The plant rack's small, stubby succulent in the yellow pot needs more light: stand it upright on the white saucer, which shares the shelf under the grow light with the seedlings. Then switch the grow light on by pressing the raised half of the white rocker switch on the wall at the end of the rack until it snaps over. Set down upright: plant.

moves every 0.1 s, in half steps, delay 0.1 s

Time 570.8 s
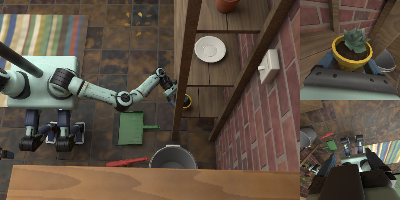C566 R337819328500599515400500502094e309791382 L538923429564535431427500432081e454880415

L462456541499472499500
L455466548500464500500
L447474555500458500500
L446478556500456500500
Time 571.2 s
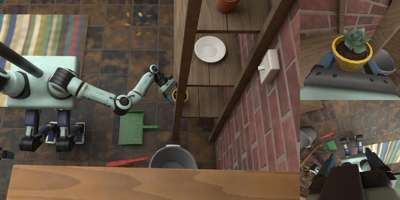C566 R337819328500599515400500502094e309791382 L531916436575534443440500420081e452876405

L445478558499454499500
L443478559499454499500
L443478559500454500500
L445480561500456500500
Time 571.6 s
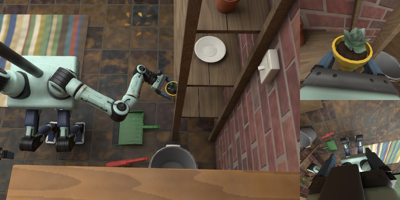C566 R337819328500599515400500502094e309791382 L521913447588534466464500407081e450872396

L447480555500460500500
L452482551499464499500
L460484539501472499500
L472490528500478500500
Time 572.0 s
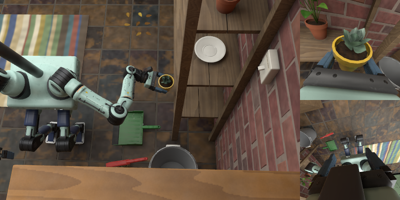C566 R337819328500599515400500502094e309791382 L512910456593534488487500401081e448868392

L484492515
hold
hold
hold
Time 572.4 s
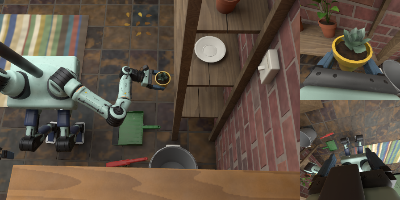C566 R337819328500599515400500502094e309791382 L510909459594535494494500400081e448867391

L500496500500500497500
R500494500 L500492500
R500486500e507490504 L500484500e496494499
R499476501e514478509 L500472500e494486497
R500466503499500499500e515462516 L500462500e492476497
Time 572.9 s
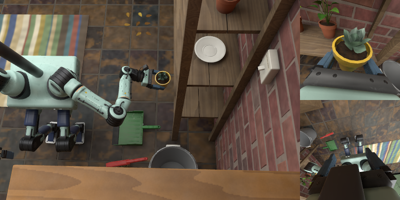C566 R337817328500599515400500502094e310790382 L510907459594534494494500400081e447866390

R500456506e513456516 L500454500e492464497
R501444510497500500500e507448516 L500444500e493454499
R499430513e504446513 L499434501e493446499
R500420514497500500500e501438516 L499430501e493442499
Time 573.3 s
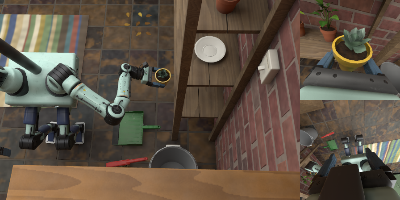C566 R337809329500599514400500502094e311784384 L510899459594534494494500400081e446861390

R499420513497500500500e501436516 L500434500e493442499
R500424511497500500500e500432517 L500438500e493442499
R499428510e500434514 L500442500e494444500
R500428508e499434513 L499440499e494442500
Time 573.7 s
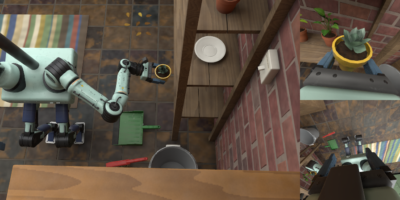C566 R337793332501599511400500502094e312770387 L510887459594534495494500400081e445849390

R500428508499500501500e500436511 L499442499e494442497
R500430506e500436511 L500442497e494444497
R501432504499500501500e500438508 L499444499e496446499
R500434503e500440506 L500442497e496446499
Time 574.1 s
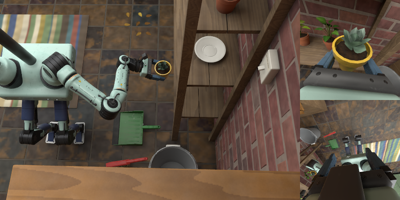C566 R337781333500600510400500502094e312758389 L510877459594534495494500400081e444839390

R499434501500500500500e500440506 L499442499e499446499
R499434501500500500500e500442506 L500442500e499448499
R500436500500500500500e500442503 L500442500e499448499
R501436499499500501500e500444503 L500440500e500450497
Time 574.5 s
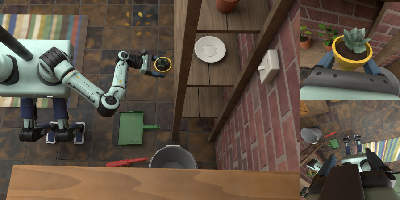C566 R337770334501600508400501502094e312747390 L510867459594534494494500400081e443829390

R499438496e500444500 L499440499e500450497
R500438494e500446500 L499442499e500450497
R499440493500500500500e500446497 L499444499e501450496
R500438492e500446494 L500442500e503450497
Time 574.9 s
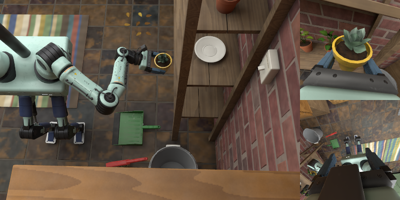C566 R337759333501600507400500502094e312737389 L510857458594534495494500400081e443821389

R500450486503500500500e501450487 L500442500e503450497
R500470475508500500500e500460472 L500440497e504450496
R500492463516500501500e500470458 L500440497e503448494
R499490467e499464459 L500440497e506450494
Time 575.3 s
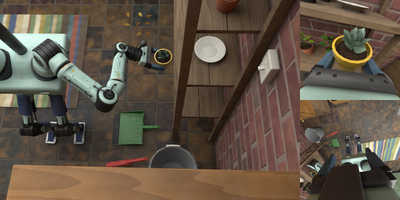C566 R337753331501600509400501502094e312731387 L510848458594534494494500400081e444814389

R500472480510500501500e496450473 L499442499e507450496
R500452494e490430493 L499444499e507452496
R500446500e484416504 L499446499e510452496
R499450499e477406511 L500450500e511456497
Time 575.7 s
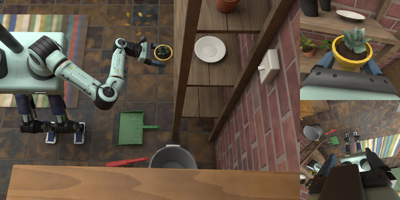C566 R337748327500599514400500502094e311723382 L510839458594534494494500400081e445805388

R499458499e473402513 L500456500e513460499
R500470500e474414511 L500464503e511468500
R499480501e479440507 L499476504
R499492504e487472504 L497486506
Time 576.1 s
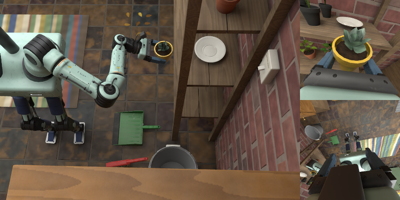C566 R337741327500599514400500502094e307706384 L510831458594534494494500400081e447798388

Re494494500 L497494508
L499496504
hold
hold
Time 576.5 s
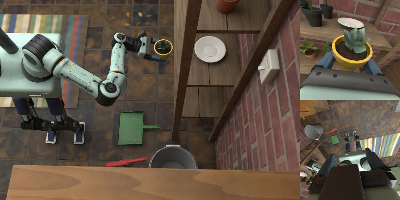C566 R337740328500599514400500502094e305703384 L510831459594534494494500400081e448797389

hold
L501478499
L503458500500498500500
L510428499
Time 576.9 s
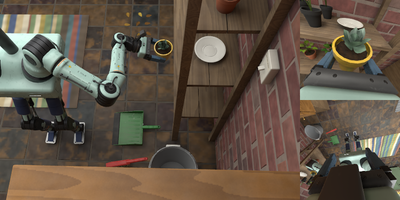C566 R337740328500599514400500502094e305703384 L510828459594534495494500400081e448796388

L520412494500496500500
L545406495
L571414498500496500500
L598438502501496499500
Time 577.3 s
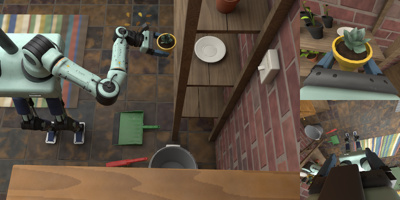C566 R337740328500599514400500502094e305703384 L517813458594534497496500400081e450787387

L613462503501496499500
L623486502500496497500
L626496502499496499500
L626502502
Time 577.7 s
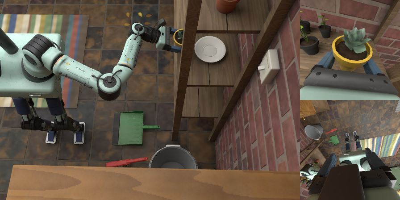C566 R337740328500599514400500502094e305703384 L535809459594534499498500400081e452783389

L623502502500496500500
L615504502e518504552
Re501500499 L600508502501496499500e518510555
L575520502
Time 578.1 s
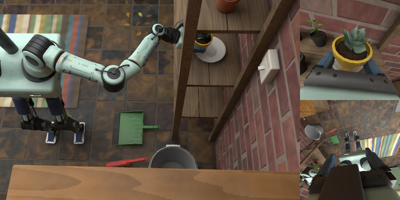C566 R337740328500599514400500502094e305703384 L556810459594535500500500400081e456782398

L551532500
L525538503499498499500
L511536500
L501524499
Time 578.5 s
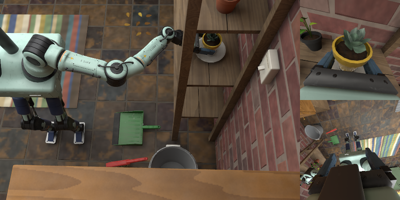C566 R337740328500599514400500502094e306703384 L565815460594534502502500400081e457785406

hold
hold
L499498501
hold
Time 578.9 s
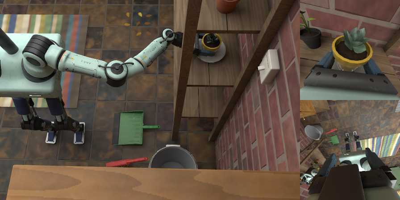C566 R337740328500599514400500502094e306703384 L565818460594534502502500400081e457787406

L500496497500500500500
hold
L500500500
L499504501
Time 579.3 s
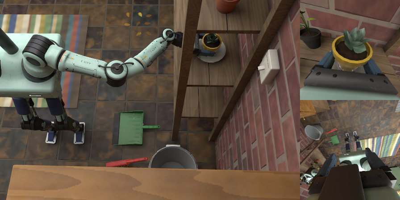C566 R337740328500599514400500502094e306703384 L566818459594534502502500400081e457787406

L499508501
L499508499
L499508499
L499510499
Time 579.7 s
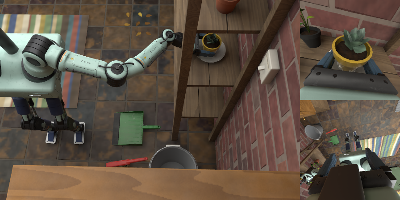C566 R337740328500599514400500502094e306703384 L566819459594534502502500400081e457787407

L500498500
hold
hold
L499498499
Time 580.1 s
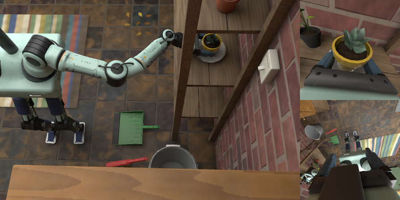C566 R337740328500599514400500502094e306703384 L566819460594534502502500400081e457787407

hold
hold
L500500500500500500513
hold
hold
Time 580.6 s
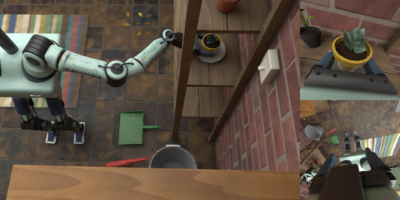C566 R337740328500599514400500502094e306703384 L566819459594534502502500400094e457787407

hold
L499502499
L484496499
L466488497
L442478498
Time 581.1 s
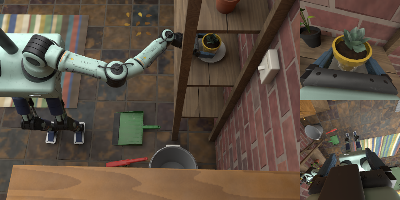C566 R337740328500599514400500502094e306703384 L563818459594534502502500400094e457787405

L424472500
L407466500
L394460498
L384456497
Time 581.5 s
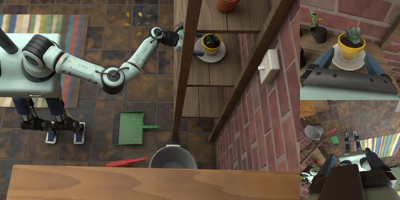C566 R337740328500599514400500502094e306703384 L548813459594534502502500400094e454784394

L378456497
L381458497
L388458498e483486463
L405466498
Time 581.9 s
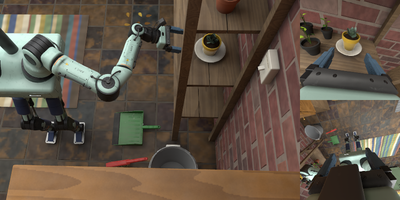C566 R337740328500599514400500502094e306703384 L527805459594534502502500400094e450780386

L425474498
L455484500
hold
hold
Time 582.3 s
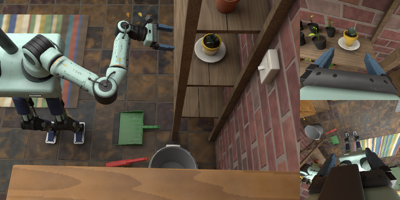C566 R337740328500599514400500502094e306703384 L517801458594534502502500400094e449779384

L500500500
hold
L500500497
L500492486500502500500
L499482467500502497500
L499464439500504494500
